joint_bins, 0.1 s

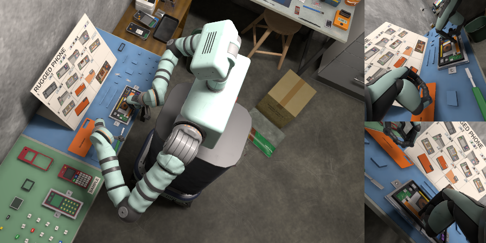R joints 42 16 -78 115 48 -129 136, 310 28 834, 0 0 -100, 100 1 0, 0, tips 17 37 67, 15 40 105, 5 37 63. L joints 14 55 -30 123 -145 67 158, 374 198 862, 0 0 -100, -64 77 0, 0, tips 15 -35 88, 16 -43 90, 6 -37 52. Torso joints 294. Base. Camera 80 625 2297, -1 -40 -92, -91 -38 17

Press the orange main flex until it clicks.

128 128 127 128 127 129 128 0 128 128 128 128 128 128 128 128 128 128 128 128 128 128 128 128 0 127 131 130 127 125 130 128 128 128 128 128 128 128
